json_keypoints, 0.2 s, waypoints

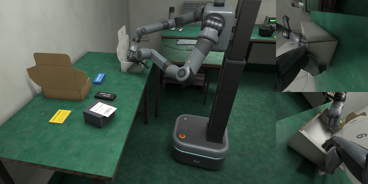R 643 -93 23, 25 -3 -97, -4 100 -4, 59, tips 16 7 123, 27 82 124, 6 83 125, -15 78 121. L 605 118 31, 71 16 -69, -13 99 10, 8, tips 19 -37 123, 25 -63 123, 6 -61 123, -14 -62 121. Base. Camera 124 1356 662, 27 -80 -54, -95 -30 -2
{"right": {"points": [613.7, -89.5, 139.4, 644.6, -133.1, 24.9, 641.7, -53.8, 21.4], "thumb": [15.9, 6.9, 123.1], "index": [26.8, 82.4, 124.3], "middle": [5.6, 83.4, 124.6], "ring": [-15.3, 77.6, 120.9]}, "left": {"points": [520.7, 98.9, 113.4, 603.5, 132.1, 32.0, 607.2, 104.4, 29.3], "thumb": [18.7, -37.0, 123.0], "index": [25.0, -62.7, 122.7], "middle": [5.6, -60.6, 123.4], "ring": [-13.9, -61.7, 120.8]}, "base": [0.0, 0.0, 0.000]}

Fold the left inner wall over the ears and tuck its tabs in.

{"right": {"points": [614.8, -88.4, 129.2, 645.2, -132.5, 15.0, 642.3, -54.8, 10.8], "thumb": [16.4, 8.2, 123.3], "index": [26.7, 82.4, 124.5], "middle": [5.6, 83.2, 124.6], "ring": [-14.9, 78.1, 120.9]}, "left": {"points": [521.3, 96.0, 89.5, 607.3, 127.0, 11.2, 609.9, 107.3, 8.7], "thumb": [18.5, -48.3, 119.6], "index": [24.9, -63.0, 122.8], "middle": [5.6, -60.4, 123.4], "ring": [-13.8, -61.0, 121.1]}}
